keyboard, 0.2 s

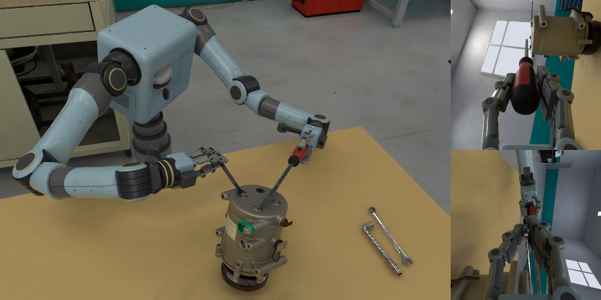R -8 618 676, 76 26 59, 20 -97 17, 5. L 208 657 751, -42 -28 -86, -12 96 -26, 30. Camera 824, 1 65 76, 100 -1 0

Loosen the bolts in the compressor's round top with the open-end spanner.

R> x5 L> a3 f3 s9 x29
